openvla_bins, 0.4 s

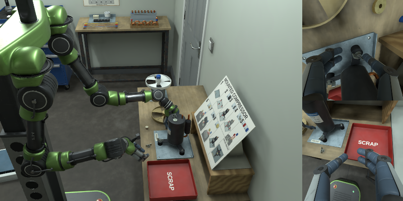R -37 265 1397, 66 44 61, 34 55 -76, 23, tips 0 -20 145, 12 19 147, -12 19 147. L 149 169 1731, 21 91 35, 94 -9 -33, 49, tips 0 34 145, 12 -33 146, -12 -33 146. Base. Camera 2017, 1 -81 -59

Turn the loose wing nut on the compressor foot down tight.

128 128 128 128 128 128 46 128 128 128 128 128 128 128 128 128 114 133 121 128 128 128 110 128 130 128 128 128 128 128 128 128 128 128 128
